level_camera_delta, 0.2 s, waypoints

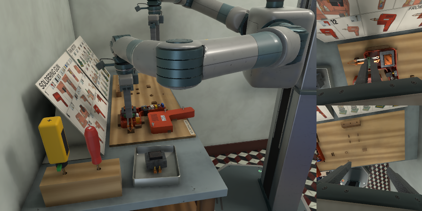R -21 255 1261, 0 100 0, 13 0 99, 128. L -126 413 808, 0 100 0, -16 0 99, 9. Base. Camera 475, -1 43 90, 100 3 0

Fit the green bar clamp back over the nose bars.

R500500500 L500506500500501500491 B500500500
